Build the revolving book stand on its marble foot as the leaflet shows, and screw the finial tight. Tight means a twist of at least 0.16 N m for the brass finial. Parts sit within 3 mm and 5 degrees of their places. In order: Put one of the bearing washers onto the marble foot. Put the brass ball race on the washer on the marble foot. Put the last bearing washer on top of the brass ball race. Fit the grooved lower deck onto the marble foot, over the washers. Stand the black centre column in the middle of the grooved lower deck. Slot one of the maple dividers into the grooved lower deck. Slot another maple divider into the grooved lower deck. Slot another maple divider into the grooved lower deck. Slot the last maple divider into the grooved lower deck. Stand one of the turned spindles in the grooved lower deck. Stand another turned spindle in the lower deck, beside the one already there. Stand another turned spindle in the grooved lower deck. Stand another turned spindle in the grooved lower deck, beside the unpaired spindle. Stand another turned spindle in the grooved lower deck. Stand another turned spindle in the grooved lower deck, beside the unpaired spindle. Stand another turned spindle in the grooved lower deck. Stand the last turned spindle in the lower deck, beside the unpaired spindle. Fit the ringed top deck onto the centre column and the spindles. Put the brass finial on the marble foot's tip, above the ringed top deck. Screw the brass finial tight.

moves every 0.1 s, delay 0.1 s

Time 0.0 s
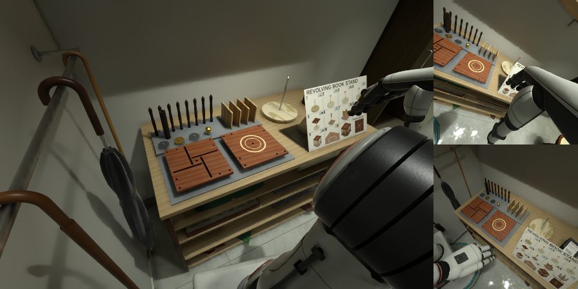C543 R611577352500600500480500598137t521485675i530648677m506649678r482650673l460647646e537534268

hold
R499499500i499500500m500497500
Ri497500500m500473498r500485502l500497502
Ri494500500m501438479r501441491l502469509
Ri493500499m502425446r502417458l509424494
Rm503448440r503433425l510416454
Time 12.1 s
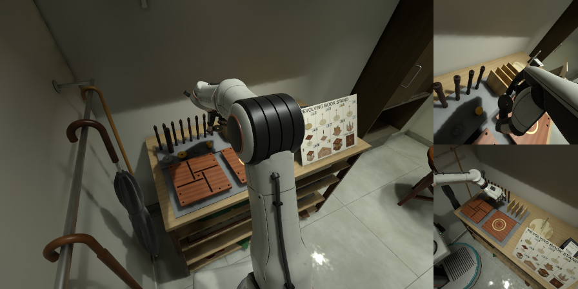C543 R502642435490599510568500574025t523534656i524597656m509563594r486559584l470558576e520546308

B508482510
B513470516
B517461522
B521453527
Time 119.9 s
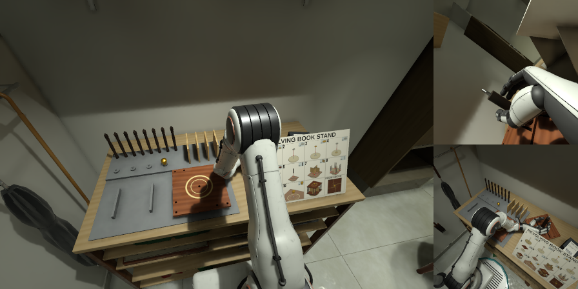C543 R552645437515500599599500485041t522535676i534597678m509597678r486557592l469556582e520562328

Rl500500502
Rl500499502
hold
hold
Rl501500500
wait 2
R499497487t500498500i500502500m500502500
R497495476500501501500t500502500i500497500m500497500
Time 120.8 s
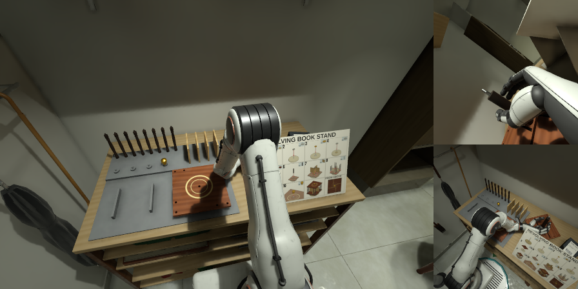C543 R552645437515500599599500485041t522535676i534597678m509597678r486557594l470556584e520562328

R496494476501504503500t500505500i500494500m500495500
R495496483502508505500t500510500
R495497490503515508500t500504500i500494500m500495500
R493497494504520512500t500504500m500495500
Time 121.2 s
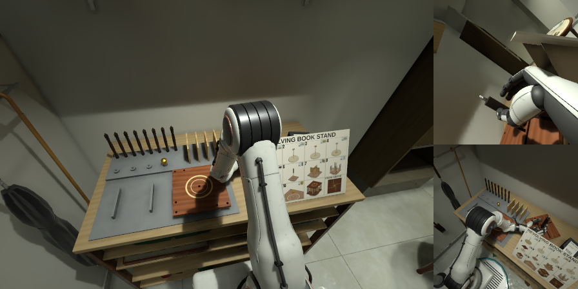C543 R550644428521500598598504479032t522540676i534592678m509593678r486557594l470556584e517558324

R490497496504522514500t500501500i499498500m500499500
R489497496503522515500t500510497i499495498m500496498r500500497l500500498
R489497496503522516500t499500500i500499500m500499500r499500500l500500501
R488496496504522517500t500506499i500496499m500496499r500500498l500500499
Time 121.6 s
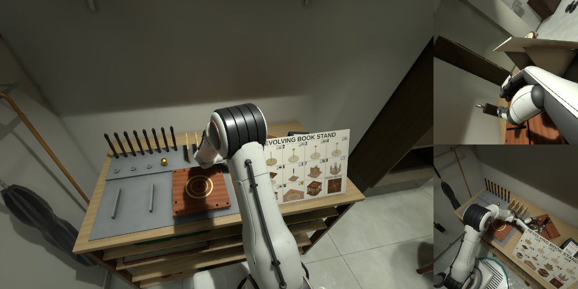C543 R548643424550502586584524451022t522546676i533588678m509589677r486557593l470556584e511560324

R486496497504520518500t501512497i499493499m500493498r500500496l501501497
R485496498504520518500t500499500i499500500m500499500r500500501l501500500
R484496498504520519500t499493502i501505501m500503501l500500502
R484496498504519519500i501506501m500505502r500500503
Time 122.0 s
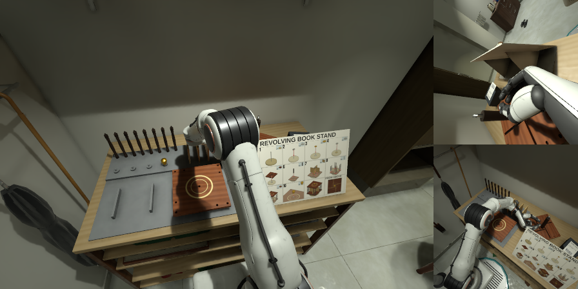C543 R543643422573514567555546430007t522554674i533582677m509583676r486557591l470556582e508563326

R483496497505518519500l500500501
R482496497505518520500
R480496497505517521500
R479497498505517521500
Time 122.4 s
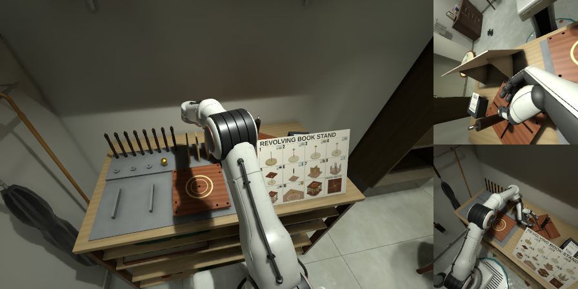C543 R536643419583533545518561423022t521545677i534588678m509588678r486557594l470556584e509566329

R477497498505517521500
R474497497505516522500
R472497497505515522500
R469497498505515523500
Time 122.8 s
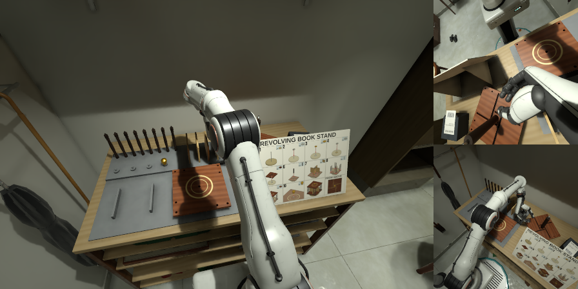C543 R525643417578556528478566428022t521545677i534588678m509588678r486557594l470556584e511568331

R466498498505515523500
R463497498506514523500
R458498499506514524500
R455499499505513524500
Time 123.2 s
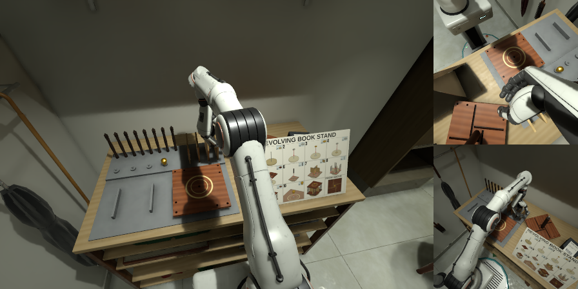C543 R508644416561577516442558442022t521545677i534588678m509588678r486557594l470556584e514566330

R454499500505513525500
R453499500506513526500
R455500500506512526500
R457502500506511525500
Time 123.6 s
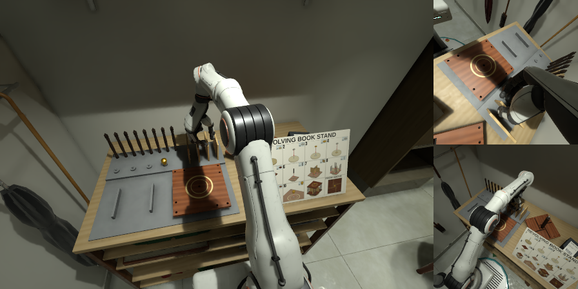C543 R486645415534593512416536460022t521545677i534588678m509588678r486557594l470556584e517561327

R464503501505510523500
R471503501504509520500
R480503501504506516500
R487502501503504511500
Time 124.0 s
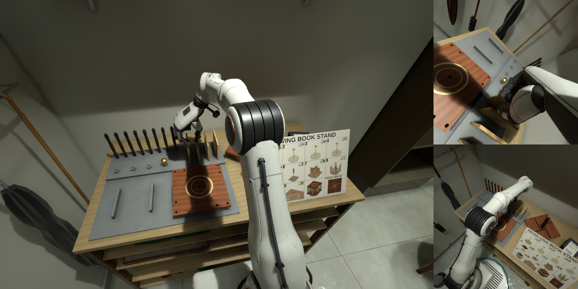C543 R468647416506599514403509476022t521545677i534588678m509588678r486557594l470556584e519556323

R494500501502502507500
R498499500
hold
hold
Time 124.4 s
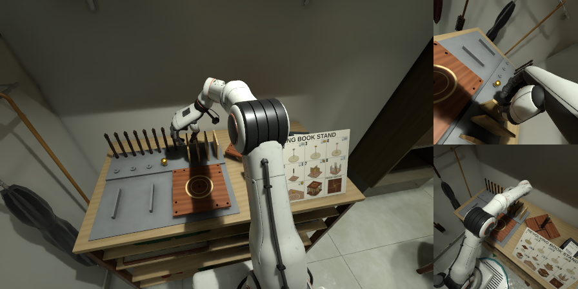C543 R464647417496599517402500479022t521545677i534588678m509588678r486557594l470556584e521555321

R501499499
hold
hold
R501506498
R501514497500501500500
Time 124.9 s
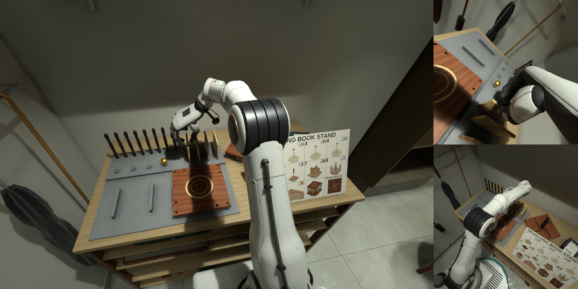C543 R464647417496598517402500479022t521545677i534588678m509588678r486557594l470556584e521555321

R501517497
R500515498t500503500i500498500m500497500
R500514498t500506500i500496500m500495500
R501512499i500496500m500495500
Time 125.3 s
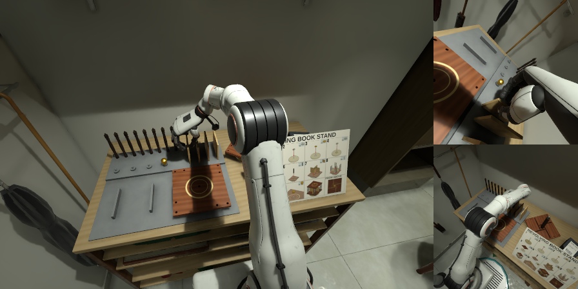C543 R464655416496598517402500480019t521547677i534587678m509587678r486557594l470556584e520556322

R501507499t500505500i500496500m500495500
Rt500504500i500496500m500495500
Rt500504500i500496500m500495500
Rt500505500i500495500m500495500
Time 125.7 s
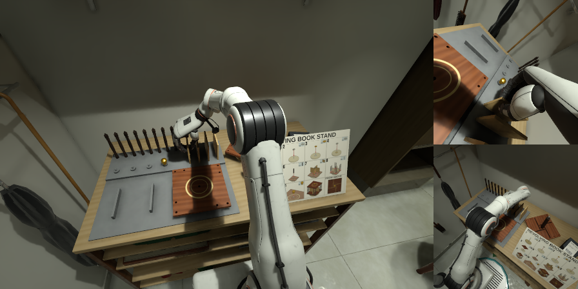C543 R464658416496598517402500480007t521553677i534582678m509580678r486557594l470556584e520557323

Rt500500499i500495500m500500499
Rt500503499i500499500m500498499
Rt502517494i498494497m499492496r500500498l501500498
Rt504532487i497488494m499485493r500500496l501500496
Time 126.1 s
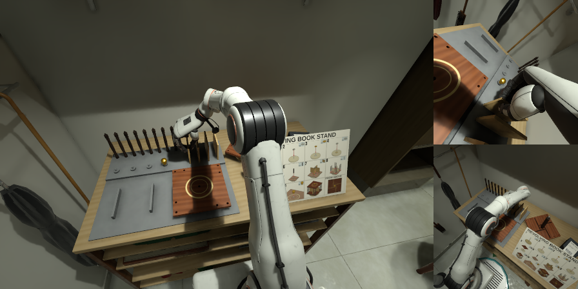C543 R464658416496598517402500480005t521553677i534579678m509579678r486557594l470556584e520557323

Rt505541481i496482492m499480490r500500496
Rt505539482r500500496l501501496
Rr500500496l501501496
Rr500501496
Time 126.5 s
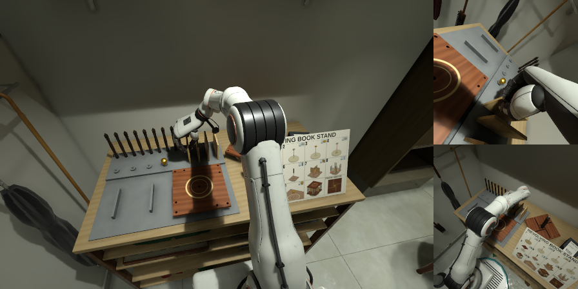C543 R464658416496598517402500480002t522555676i533578677m513578678r486557588l470556579e520557323

R501497499r500501496l500501497
R501491499r500501496l500501497
R501484499
R500474499500503500500m494480489r499501497l500501497
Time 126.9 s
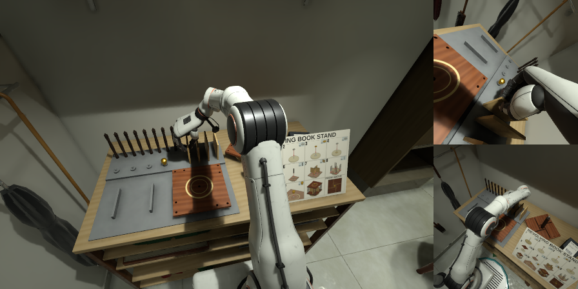C543 R464655416496598517402500480002t522555676i533578677m513578678r486558583l470558575e520556323

R499466499499508500500
R496456500499515500500r499502498l500501498
R493451500499520500500
R490451500500524501500m502482490r500502499
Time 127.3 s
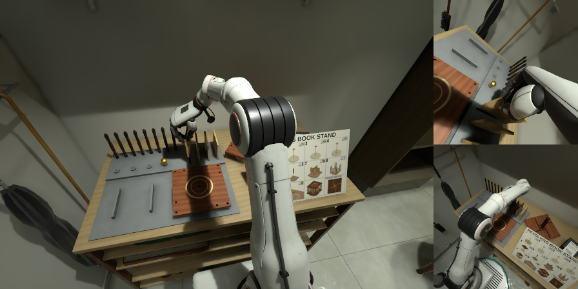C543 R463640416499599516400499496002t521555676i533579678m505577678r486559581l469559573e521552317

R490458501500525501500
R495468502500525501500
R501474505501526501500
R510481507501526502500
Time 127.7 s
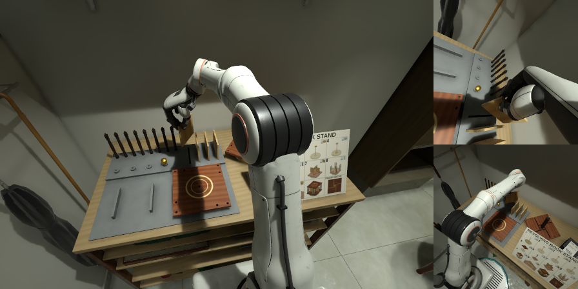C543 R460624417503599514406499534002t522556676i533579678m507578678r486560580l469559572e521545306

R519487509501526502500
R527491512501526501500
R532493514501526500500
R538494515501526500500t503538483r500501499
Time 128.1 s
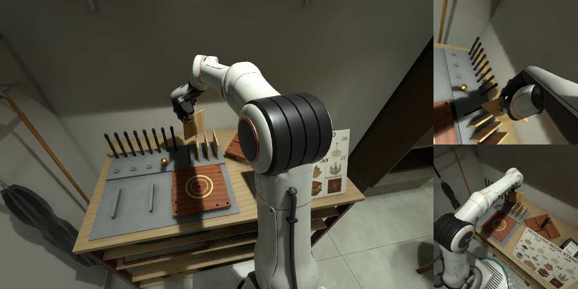C543 R468618422506599512427496568002t522556676i533579678m507578678r486560580l469559572e523541299

R543496516501526500500
R545497517502526500500
R547500517502526500500
R548503517501526500500
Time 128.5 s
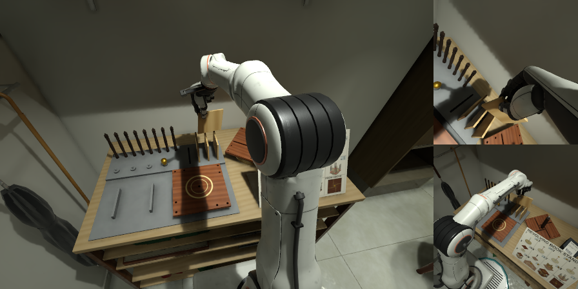C543 R486617429508599509459495591002t522556676i533579678m507578678r486561579l469559572e525540296

R548507516501526499500
R546512514501526499500
R544517512501526499500
R542522510502526499500
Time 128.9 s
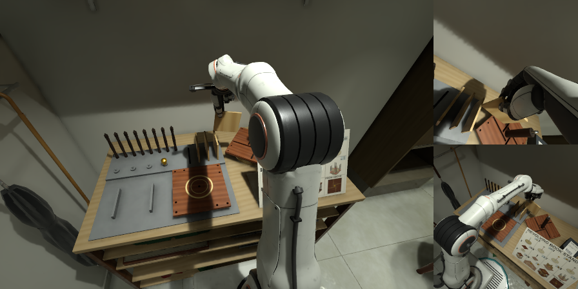C543 R506621436509599506498494600002t522556676i533579678m507578678r486561579l469559572e527541299

R539526507502525498500
R533527504501523498500t502538483i496481492m500481490
R527526503501519498500
R520521501500514498500
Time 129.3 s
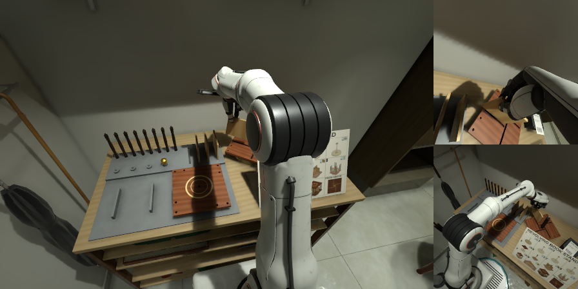C543 R521631440510599505533492594002t522556676i533579678m507578678r486561579l469559572e526543305

R514515499500510498500
R507507499
R503503498500502499500
hold
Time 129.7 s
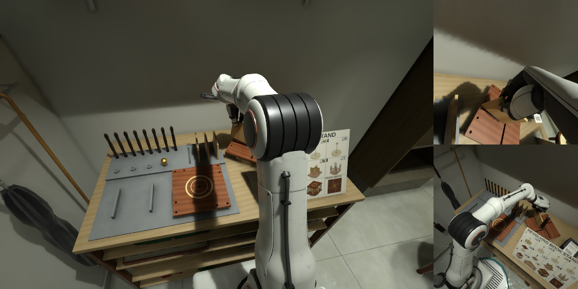C543 R526637440511599504544491589002t522556676i533579678m507578678r486561579l469559572e526545308

hold
Rt501537483
hold
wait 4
R504507502499497499500
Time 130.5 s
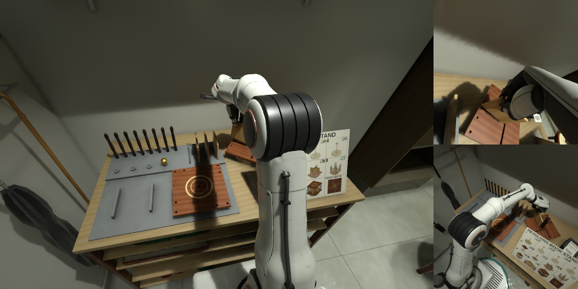C543 R526637440512599504545491589002t521556676i533579678m507578678r486561579l469559572e526546308

R508514505499495498500
R509516504
R506512500500498499500
R500506499
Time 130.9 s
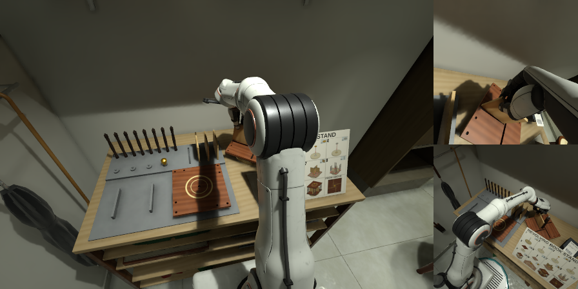C543 R529643441514599503541492591002t521556676i533579678m507578678r486561579l469559572e526547311

R494502499t500537483
R491501499
R492500499
R497500501499500500500
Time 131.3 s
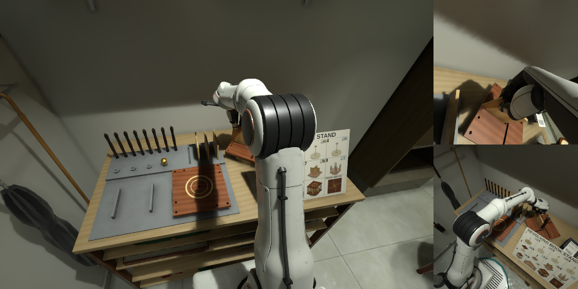C543 R526644442514599503540491591002t521556676i533579678m507578678r486561579l469559572e526547312

R502501502497500501500
R507501503496500501500
R509501502496500500500
R510500499
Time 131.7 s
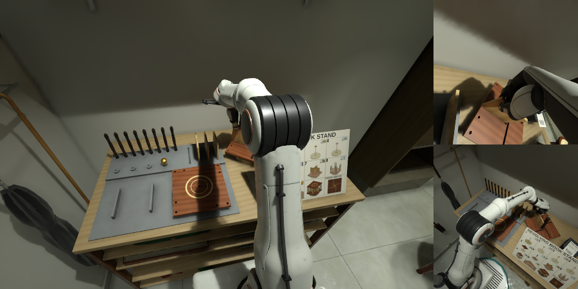C543 R528645443513599499540496592002t521556676i533579678m507578678r486561579l469559572e526549314

R509501496499500499500
R505501497499500498500
R500503499499500497500
R498504500499500497500t499537483
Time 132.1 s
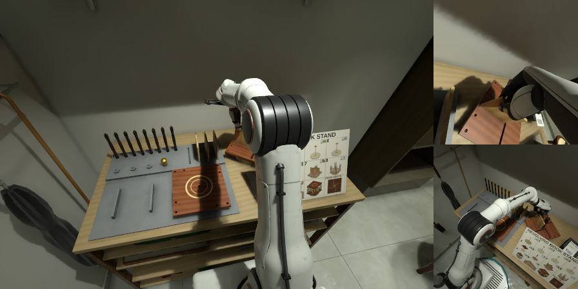C543 R530646442515599497540497592002t521556676i533579678m507578678r486561579l469559572e526549315

R498503500499500497500
R499501500499500498500
hold
hold
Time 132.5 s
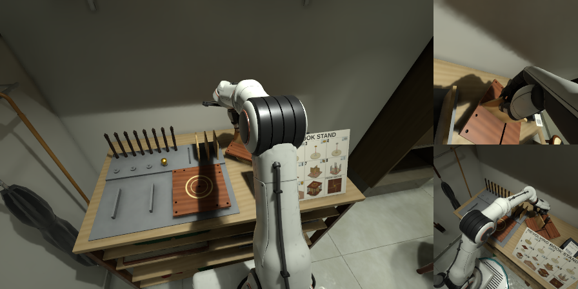C543 R530647442518598495540497592002t521556676i533579678m507578678r486561579l469559572e525551316

R500500499
R498501500500500499500
R498502500
R498502500t499528489i498485494m500485493
R499500500t499510497i499495498m500495498
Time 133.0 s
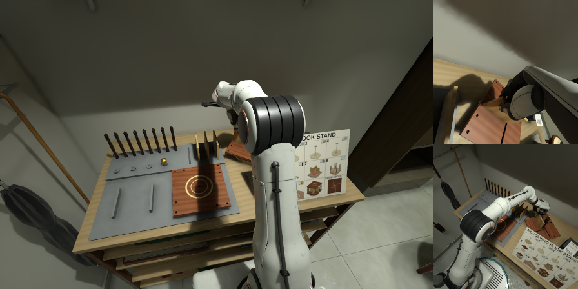C543 R529648443519598495540497592002t521556676i533579678m507578678r486561579l469559572e525551317

Rt500499500i500501500m500501500
Ri499502500
Rt500499500i500502500m500502500
Rt500499500i500502500m500502500
Rt500495500i500504500m500505500r500499502l500499502
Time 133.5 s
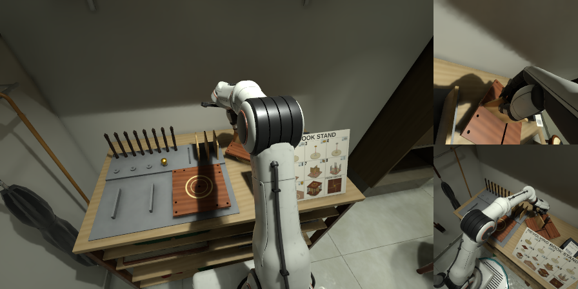C543 R528648443519598495540497592007t521553677i533581678m508580679r486561579l469559572e524552317

Ri500504500
Ri501502500m501502499r500497508l501497507
Ri501500500r500498506l501498505
Rm501500500l501497505
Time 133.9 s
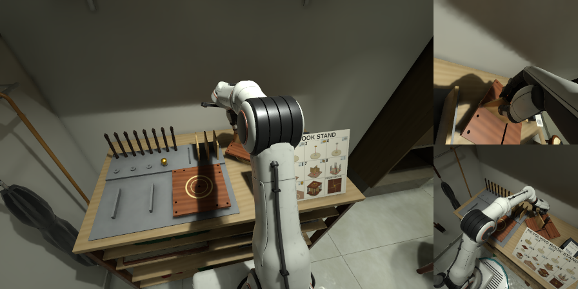C543 R528648443519598495540497592016t521548677i533585678m508585678r486559583l469557575e524552317

Rr500500503l501498504
hold
Rr500500503l501500502
Rr500500503l500501502
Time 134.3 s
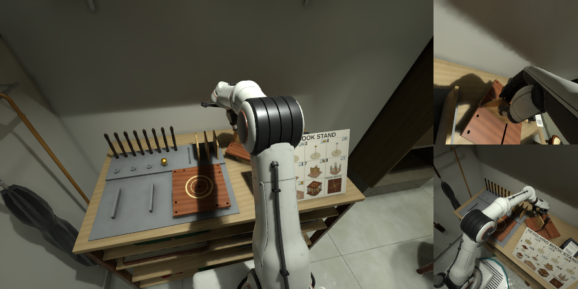C543 R528648443519598495540497592015t521548676i534585678m509585678r486558589l470554582e524551317

hold
Rr500500503l500501502
Rr500499502
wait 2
R501489499t500496500i500503500m500503500
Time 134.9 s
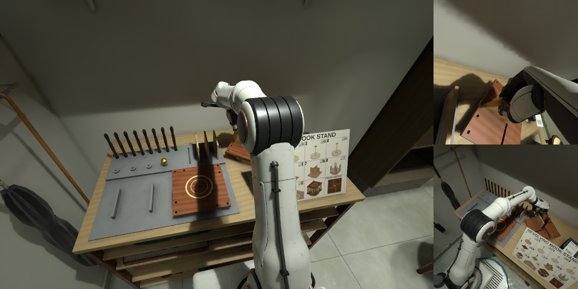C543 R528648443519598495540497592015t521548677i534585678m509585678r486557594l470555584e524551317

R501479499500501500500
R501477499500505501500
R500484499500510502500
R498489499501516503500t501500500
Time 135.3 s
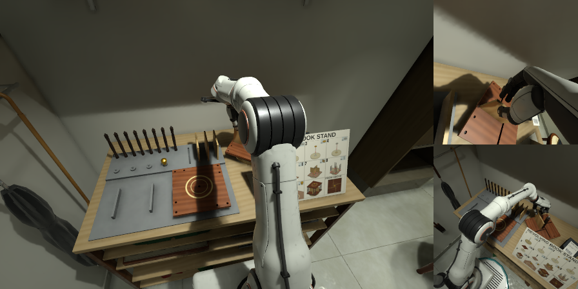C543 R529642443518598495543497590022t521545677i534587678m509588678r486557594l470555585e525551316

R495492497502521504500
R489494493502523504500
R482495490502523503500
R473500487502524503500
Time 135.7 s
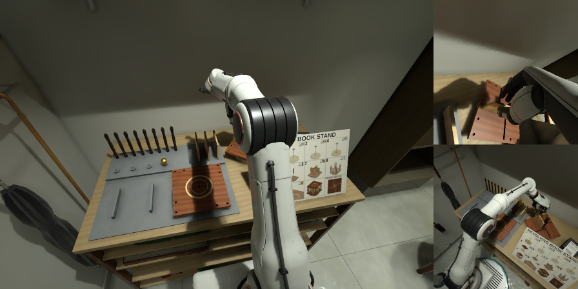C543 R526638441510599494567498574022t521545676i534588678m509588678r486557594l470555585e522553319

R466505484503523503500
R463511481503523502500
R464515480502522502500
R470517483502519502500
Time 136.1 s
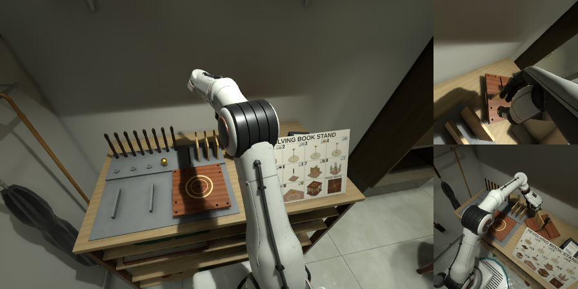C543 R512640435504600497589498546022t521545676i534588678m509588678r486557594l470555585e515557321

R477516486502516502500
R485511490501511501500
R491507494500507501500
R496503497500504501500
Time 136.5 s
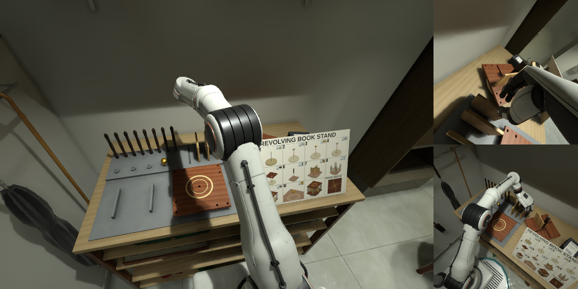C543 R501646430501600500597499523022t521545676i534588678m509588678r486557594l470555585e509561324

hold
hold
hold
hold
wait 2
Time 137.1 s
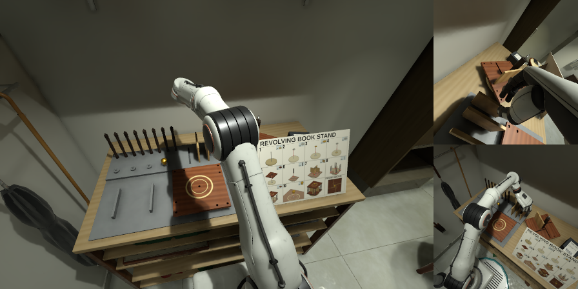C543 R500647429500600500598500520022t521545676i534588678m509588678r486557594l470555585e508562325

R502507498500500499500
R502514497
R502517497
R501515498t500503500i500498500m500497500
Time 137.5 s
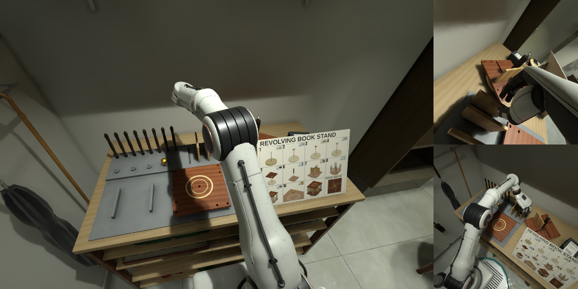C543 R500652428501600500598499520022t521545676i534588678m509588678r486557594l470555585e508563325

R501514499t500505500i500496500m500494500
R501512499i500496500
R501506499t500504500i500496500m500494499
R501501499500501500500t500504500i500496500m500494500
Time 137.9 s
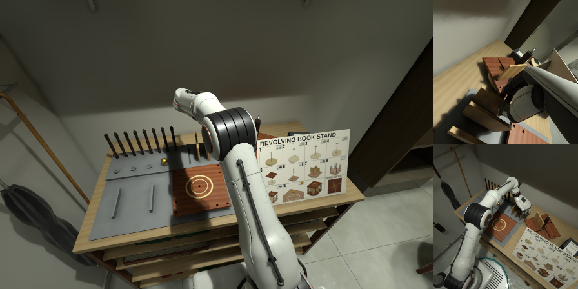C543 R500658428501600500598499520013t522549677i534584678m509582678r486557594l470555585e507564326

R501499499t500504500i500496500m500495500
Rt500504500i500495500m500495500
Rt500499500i500495500m500500499
Ri500495500
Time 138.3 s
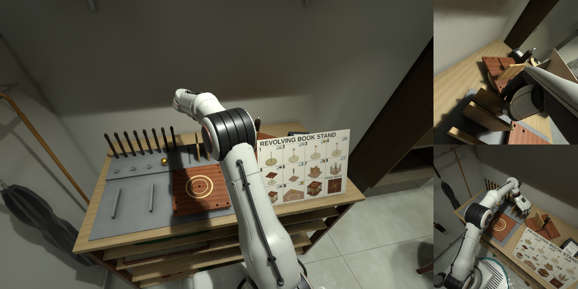C543 R500658428501600500598499519006t522551677i534578678m509578679r486557594l470555585e507564326

Rt500509498i499498499m500495498
Rt502526491i497492496m499488495r500501496l500501497
Rt504539484i496485493m498482492r500500496l501501496
Rt505541482i496481492m498480490r500500496
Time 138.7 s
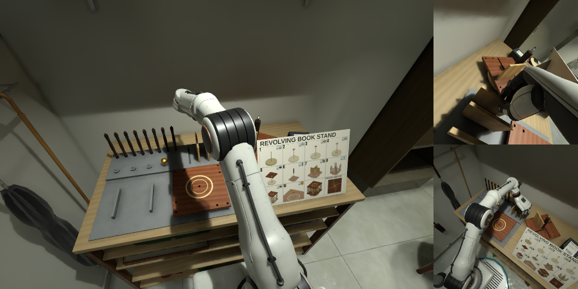C543 R500658428501600500598499519003t521553677i533577678m509577678r486557592l469556583e507564326

Rm499480489r499500496l501501496
Ri496482492r499500496
R500498499r500501496l501501497
R500492499r500501496l500501497
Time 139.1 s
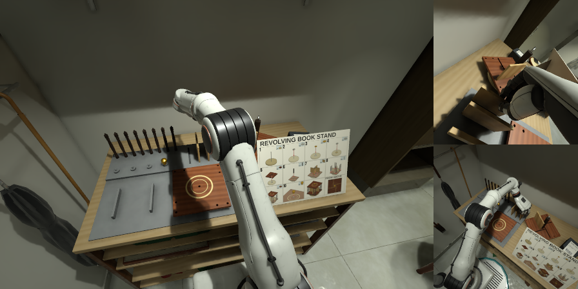C543 R500658428502600500598499519002t522554677i534577678m510576678r486557587l470557578e507564326

R501484499
R501474500500501500500m497480489r500501496l500501497
R503467499500503500500
R509463495499505500500r500501497l500501497
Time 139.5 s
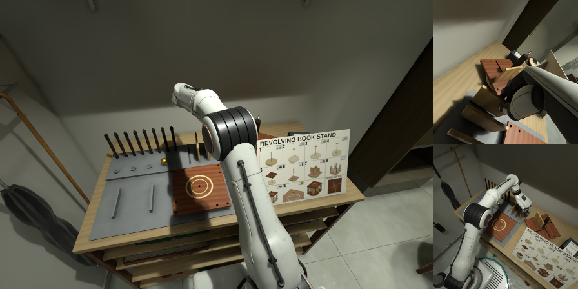C543 R500650428502600500598499518002t521554677i534577678m506576678r486558582l469559574e507563325

R518461490499508501500
R528464484498511501500t504540482r499502499
R537468479498513500500
R542475476498515500500
